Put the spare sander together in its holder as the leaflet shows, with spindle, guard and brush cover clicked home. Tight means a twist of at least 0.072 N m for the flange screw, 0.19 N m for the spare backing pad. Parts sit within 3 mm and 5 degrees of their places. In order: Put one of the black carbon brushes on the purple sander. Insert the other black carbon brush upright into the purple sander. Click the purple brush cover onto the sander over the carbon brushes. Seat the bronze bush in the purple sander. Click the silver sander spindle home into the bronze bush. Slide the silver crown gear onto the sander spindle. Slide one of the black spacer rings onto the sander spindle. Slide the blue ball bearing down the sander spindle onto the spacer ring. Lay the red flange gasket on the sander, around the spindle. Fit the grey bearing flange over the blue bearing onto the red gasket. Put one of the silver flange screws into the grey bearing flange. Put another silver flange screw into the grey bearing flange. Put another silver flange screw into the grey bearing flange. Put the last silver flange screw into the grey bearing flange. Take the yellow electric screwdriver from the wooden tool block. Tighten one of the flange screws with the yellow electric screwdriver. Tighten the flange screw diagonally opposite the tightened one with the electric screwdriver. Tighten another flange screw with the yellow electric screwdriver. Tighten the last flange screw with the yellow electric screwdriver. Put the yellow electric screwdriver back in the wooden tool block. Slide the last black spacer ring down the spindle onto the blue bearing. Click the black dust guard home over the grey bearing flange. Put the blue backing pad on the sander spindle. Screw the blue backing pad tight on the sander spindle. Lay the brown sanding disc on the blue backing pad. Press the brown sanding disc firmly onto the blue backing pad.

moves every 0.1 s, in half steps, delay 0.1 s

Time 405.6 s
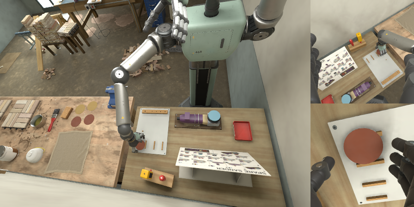C558 R413758319500600500523500597085t500448645i523551646m500550647r477550647e417648384 L487577362453561436427515567126t500576645i523426647m500426647r477426647e588559406

hold
Rt500499500i500502500m500501500r500502500
Rt500494502i500514500m500507501r500514500
Rt500489502i500530496m500515501r500528496
Rt500481501i500540489m500520500r500540489
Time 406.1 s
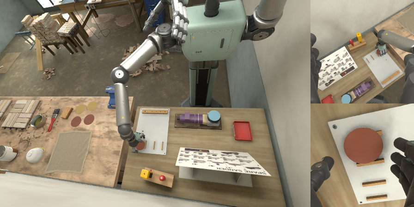C558 R413758319500600500523500597091t500445646i523558647m500554647r477557647e417648384 L487577362453561436427515567126t500576645i523426647m500426647r477426647e588559406

Rt500483499i500535486m500517499r500535486
Ri500524487r500523488
Rt500493498i500513491r500511493
Rt500496499i500507494r500506495
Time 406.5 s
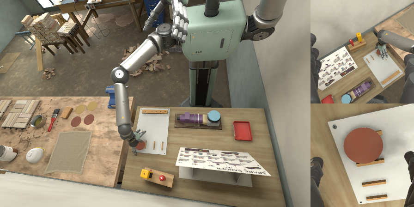C558 R413758319500600500523500597126t500428646i523598633m500573647r477596634e417648384 L487577362453561436427515567126t500576645i523426647m500426647r477426647e588559406

Rr500505496
R503498503t500504500m500497500r500504497
R503502503t500509500i500501499m500493500
R501506504t500512500m500491500
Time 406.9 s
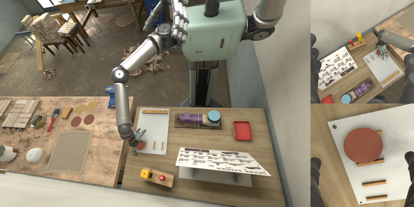C558 R413758319500600500523500597126t500425645i523602629m500573647r477601630e417648384 L487577362453561436427515567126t500576645i523426647m500426647r477426647e588559406

R501506504t500511500m500490500
R501508504t500509500m500490500
R501510504t500507500m500489500
R500510506t500506500m500489500
